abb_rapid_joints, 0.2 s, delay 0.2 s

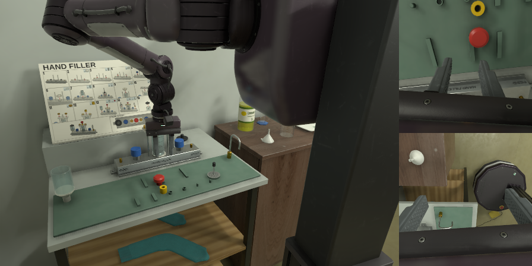R joints 152 58 -147 115 -78 26 -151, 420 -332 362, -1 0 -100, -96 -26 1, 110. L joints 92 54 -120 110 -63 -9 -39, 407 246 120, 0 0 -100, 5 100 0, 38. Torso joints 841. Camera -404 382 531, 88 -28 -39, -31 -95 1
T_ROB_R: MoveAbsJ [152.2,57.8,-146.9,115.0,-78.3,26.2,-150.9], vmax, fine, tool0;
T_ROB_R: g_MoveTo 110.0;
T_ROB_L: MoveAbsJ [91.6,53.6,-119.9,109.9,-62.6,-8.8,-39.1], vmax, fine, tool0;
T_ROB_L: g_MoveTo 37.8;
Set_torso [840.7];

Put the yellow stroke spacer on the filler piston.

T_ROB_R: MoveAbsJ [152.2,57.7,-146.9,114.9,-78.3,26.2,-150.9], vmax, fine, tool0;
T_ROB_L: MoveAbsJ [83.0,60.0,-118.0,114.1,-59.4,-16.8,-6.9], vmax, fine, tool0;
